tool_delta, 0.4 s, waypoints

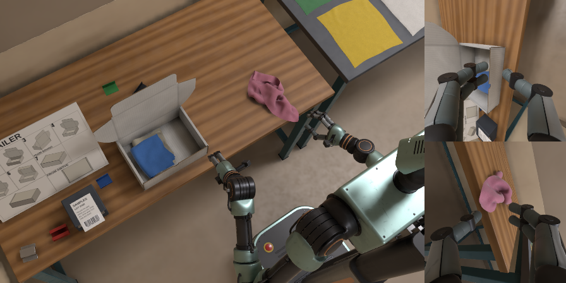R 483 1632 751, -73 28 62, 2 -90 43, 44, tips 0 -31 146, 12 30 147, -12 30 146. L 106 1500 524, -25 76 60, 43 64 -63, 22, tips 0 20 145, 12 -19 146, -12 -19 146. Base. Camera 2476, 6 93 37, 100 -6 0

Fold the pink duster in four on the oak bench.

R496483496488507479501t500500500i500500500m500500500 L500500500500500500501t500501500i500500500m500500500 B500500500
